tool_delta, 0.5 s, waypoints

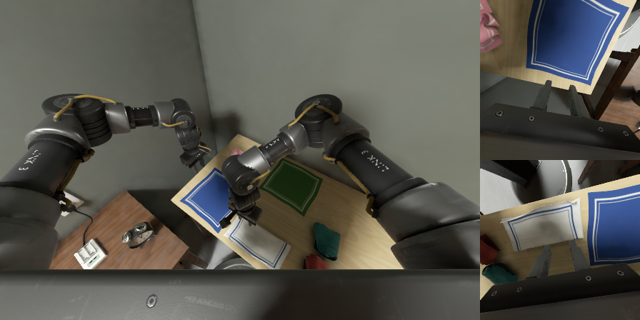R 23 629 199, 5 100 -4, -83 7 56, 36. L -187 600 423, 0 100 0, -55 0 -83, 33. Base. Head 0 52. Camera 1548, 0 79 61, 100 0 0

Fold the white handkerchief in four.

R500503536 L500499536
